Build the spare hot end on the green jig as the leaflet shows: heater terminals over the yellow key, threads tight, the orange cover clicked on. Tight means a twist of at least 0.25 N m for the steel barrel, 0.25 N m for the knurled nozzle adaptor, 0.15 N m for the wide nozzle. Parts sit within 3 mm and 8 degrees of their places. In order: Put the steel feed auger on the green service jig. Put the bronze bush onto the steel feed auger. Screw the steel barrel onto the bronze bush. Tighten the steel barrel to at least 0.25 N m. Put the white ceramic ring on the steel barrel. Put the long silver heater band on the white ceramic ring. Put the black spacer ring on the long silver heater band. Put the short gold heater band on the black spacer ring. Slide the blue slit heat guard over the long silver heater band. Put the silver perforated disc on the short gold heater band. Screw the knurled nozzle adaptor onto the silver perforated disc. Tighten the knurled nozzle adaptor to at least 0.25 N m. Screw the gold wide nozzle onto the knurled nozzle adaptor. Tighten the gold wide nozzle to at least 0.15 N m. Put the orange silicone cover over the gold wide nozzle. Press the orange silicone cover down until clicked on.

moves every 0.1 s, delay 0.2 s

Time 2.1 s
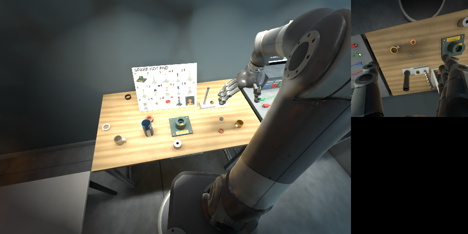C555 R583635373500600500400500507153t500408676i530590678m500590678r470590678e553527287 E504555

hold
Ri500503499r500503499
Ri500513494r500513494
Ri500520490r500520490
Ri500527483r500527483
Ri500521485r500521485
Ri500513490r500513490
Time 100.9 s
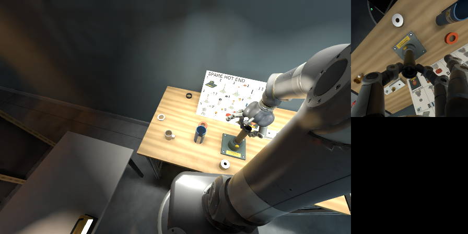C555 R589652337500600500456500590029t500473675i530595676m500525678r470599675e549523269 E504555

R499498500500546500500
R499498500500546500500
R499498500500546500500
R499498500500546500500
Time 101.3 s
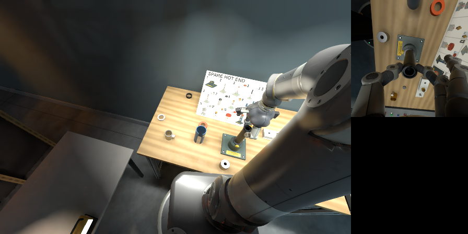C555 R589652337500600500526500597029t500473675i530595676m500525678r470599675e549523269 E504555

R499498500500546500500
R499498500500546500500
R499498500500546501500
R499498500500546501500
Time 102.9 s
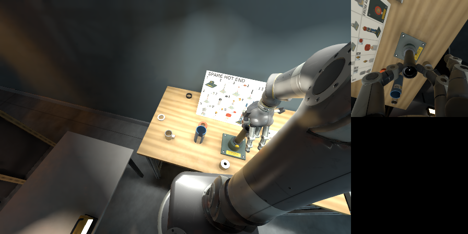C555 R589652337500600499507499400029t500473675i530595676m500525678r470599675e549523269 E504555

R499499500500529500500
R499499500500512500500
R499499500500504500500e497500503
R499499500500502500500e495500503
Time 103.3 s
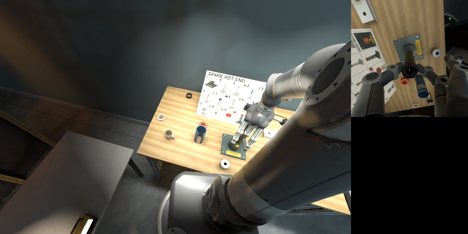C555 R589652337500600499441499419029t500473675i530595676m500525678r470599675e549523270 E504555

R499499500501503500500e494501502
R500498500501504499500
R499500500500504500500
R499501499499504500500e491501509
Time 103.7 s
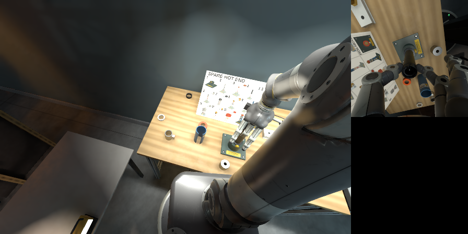C555 R589652337500600499438499422029t500473675i530595676m500525678r470599675e548523270 E504555

R499501499499503500500e489501510
R499501499500503500500e487502509
R499500499501503500500e487502507
R499498500501503499500e488502505
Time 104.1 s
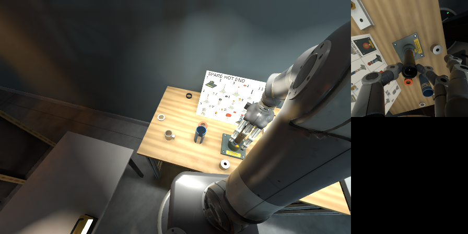C555 R589652337499600499434499425029t500473675i530595676m500525678r470599675e545523273 E504555

R500498500500503499500e491502504
R500498500500503499500e496502502
R500498500500503500500e499500501
R500498500500503500500e499500502
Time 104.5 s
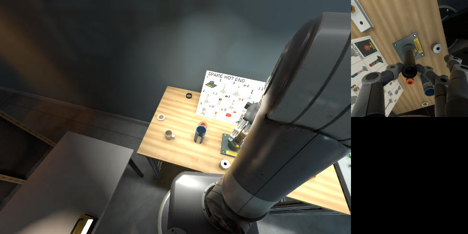C555 R589652337500600500430500428029t500473675i530595676m500525678r470599675e539524275 E504555

R500498500500503499500e498501501
R500498500501503499500e499501500
R500498500501503500500e499501501
R500498500500503500500e498502503
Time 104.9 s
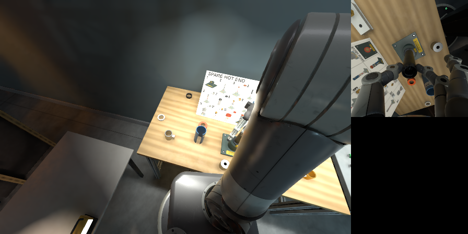C555 R589652336500600499427500432029t500473675i530595676m500524678r470599675e538524276 E504555

R500498500500503500500e497502503
R500498500500503500500e497501502
R500498500500503499500
R500498500500503499500
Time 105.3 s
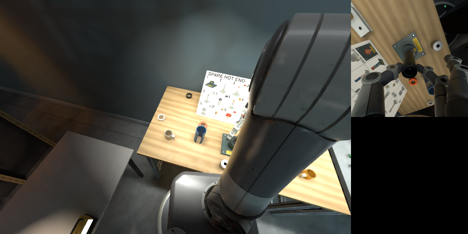C555 R589652336500600499424499435029t500473675i530595676m500524678r470599675e536524277 E504555

R500498500501503500500e495502503
R500498500501503500500e494502505
R500498500500503500500e495501504
R500498500500503500500e496502503
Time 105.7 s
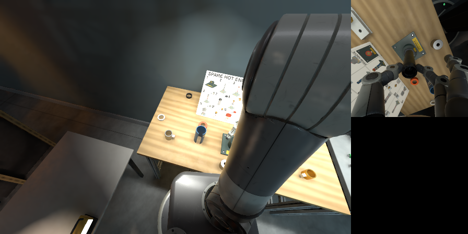C555 R589652337500600500421500439029t500473675i530595676m500524678r470599675e534525279 E504555

R500498500500503499500e496502502
R500498500500503499500e496502503
R500498500500503500500e495502503
R500498500501503500500e495502503
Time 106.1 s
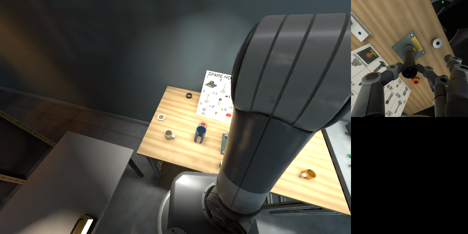C555 R589652337500600499419499442029t500473675i530595676m500524678r470599675e532525280 E504555

R500498500501503500500e495502503
R500498500500503499500e495502504
R500498500500503499500e495503503
R500498500500503500500
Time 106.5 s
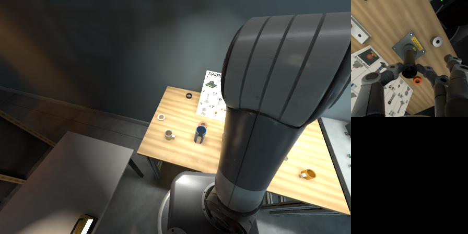C555 R589652337499600500416500446029t500473675i530595676m500524678r470599675e530526282 E504555

hold
hold
R500501500501499499500t500514496m500479493e496501502
R500501500501498499500t500502499m500496499e494502503
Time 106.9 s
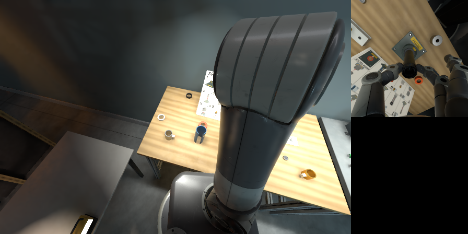C555 R589652337500600499414499449029t500473675i530595676m500525678r470599675e528527283 E504555

R499500500500497500500t500499500m500501500e494502503
R500501500500493500500t500498500m500502500e497501501
R500501500500475500500t500497500m500503500
R500500499500456500500t500496500m500503500
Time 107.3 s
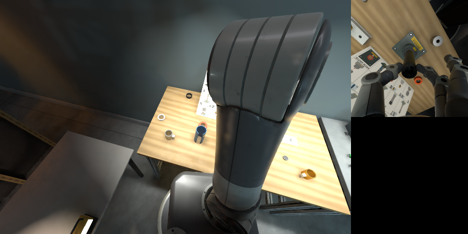C555 R589652337500600500415500447032t500471676i530595676m500526678r470599675e526527285 E504555

R501500499500448500500t500496500
R500500500500448500500t500498500i500507497m500503500r500506497
R500499501500449499500i500518490r500514491
R500499501500450499500i500520489r500514491
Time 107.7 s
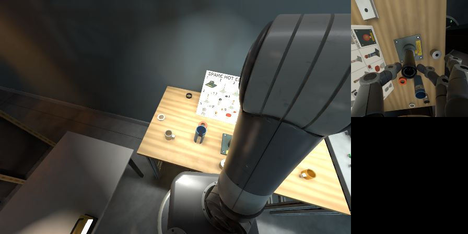C555 R589652337500600500458500409039t500467676i530595676m500529678r470599675e536524278 E504555

R500500500500451500500i500516489r500512491
R500500500500452500500i500512490r500512490
R500500500500453500500i500509493r500510492
R500500500500453500500r500507494
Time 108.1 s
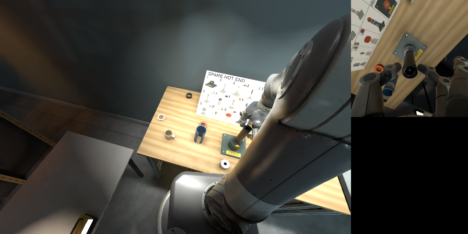C555 R589652337501600500535500407042t500467676i530615665m500531678r470614666e543523273 E504555

R500500500500453500500i500503498
R500500500499452500500r500501499
R500500500499452500500
R499500500500453500500
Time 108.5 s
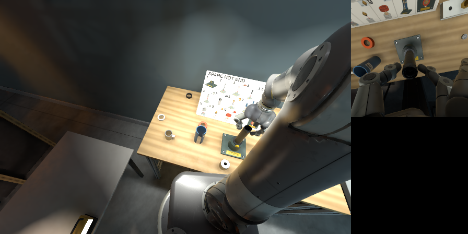C555 R589652337501600501585500447042t500467676i530624657m500531678r470623658e545523271 E504555

R500500500500454500500
R501499499500455500500
R500500500500457500500
R500500500500457500500
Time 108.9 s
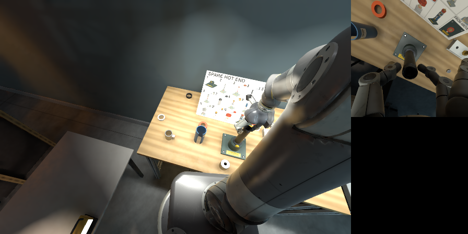C555 R589652337501600500596499528042t500467676i530625657m500531678r470624657e546523271 E504555

R500500500500455500500
R500500500500453500500
R500500500499453499500
R500500500499453499500
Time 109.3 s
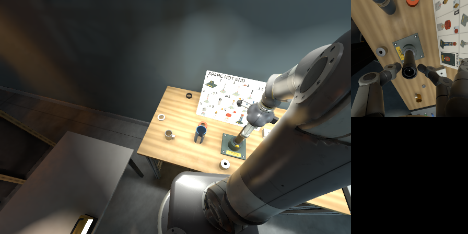C555 R589652337500600501555499583042t500467676i530625657m500531678r470624657e546523270 E504555

R500500500500453500500
R500500500500452500500
R501500500500452500500
R500500500499452500500
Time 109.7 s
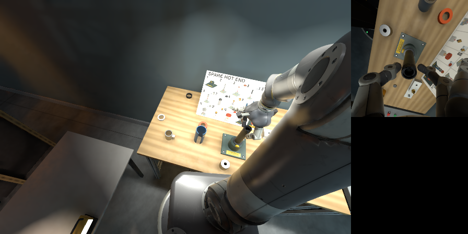C555 R589652337500600501484499599042t500467676i530625657m500531678r470624657e547523270 E504555

R500500500499453500500
R500500500500453500500
R500500500500452499500
R500500500500452499500
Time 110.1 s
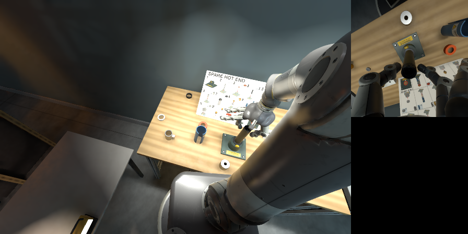C555 R589652337500600500421500562042t500467676i530625657m500531678r470624657e547523270 E504555

R500500500500453500500
R500500500500453500500
R500500500500457500500
R500500500500471500500
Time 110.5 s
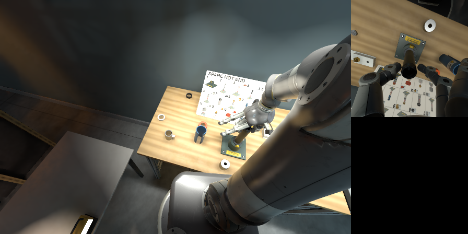C555 R589652337500600500400500491042t500467676i530625657m500531678r470624657e547523270 E504555

R500500500500483500500
R500500500500490500500
R500499500500494500500
hold
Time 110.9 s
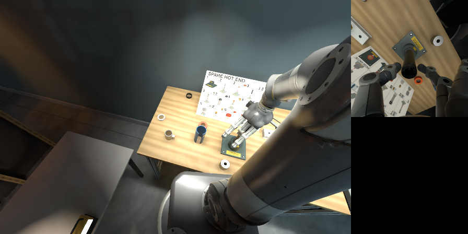C555 R589652337500600501415501448042t500467676i530625657m500531678r470624657e547523270 E504555

hold
hold
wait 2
R500500500500502500500t500504500m500495500
R500500500499503500500
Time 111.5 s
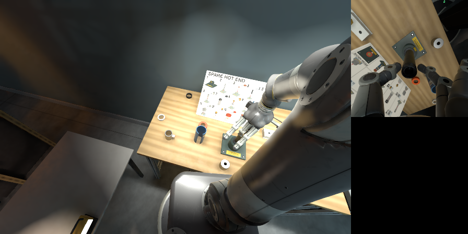C555 R589652337500600501419501441042t500467676i530625657m500531678r470624657e547523270 E504555

R500500500499503500500t500504500m500495500
R500500501500503500500t500504500m500495500
R500500500500503500500t500504500m500495500
R500500500500506500500t500504499m500492498r500499501
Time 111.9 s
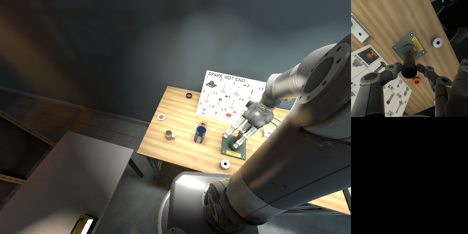C555 R589652337500600500417500444034t500470676i530625657m500527678r470624657e547523270 E504555

R500500500500521500500t500512496i500496503m500480492r500494505
R500500500500537500500t500520492i500493506m500468485r500493506
R501500500500545500500t500522491i500490508m500466484r500492506
R501500500500547500500t500523492i500493505m500466485r500492506
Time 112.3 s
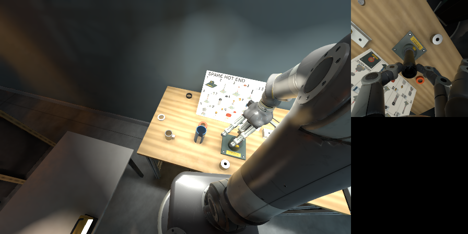C555 R589652337500600500409500459030t500472676i530623659m500525678r470623658e547523270 E504555

R500499500500547500500t500522492i500495504r500492506
R500499500500547499500i500498501r500492505
R500499500500548499500r500492505
R500499500500547500500i500499500r500492505
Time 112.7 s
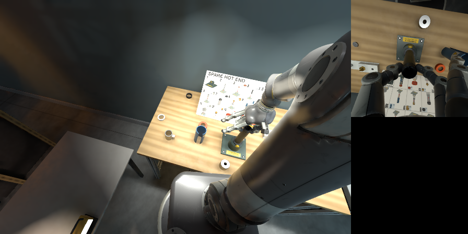C555 R589652337500600500404500529029t500473675i530608670m500524678r470613666e547523271 E504555

R500499500501547500500i500495503r500492505
R500499500501548500500i500493504r500492504
R500499500500547500500
R500499500500547500500i500496502r500495502
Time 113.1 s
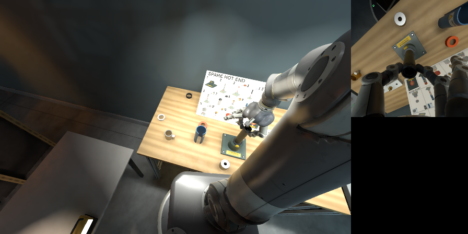C555 R590652337501600500449500586028t500472675i530607670m500524678r470603672e547523271 E504555

R500499500500547500500i500497502r500496502
R500499499500547500500
R500499500500547500500
R500499500500547500500i500500499
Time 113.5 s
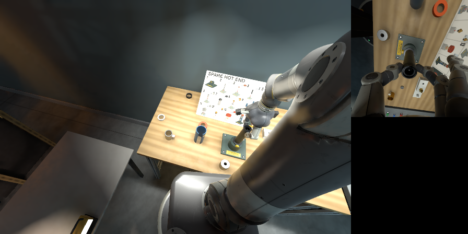C555 R590652337500600500521500598028t500473675i530601674m500524678r470596676e547523271 E504555

R500499500500547500500
R499499500500547500500i500500499
R499499500501548499500i500496502
R499499500501547499500
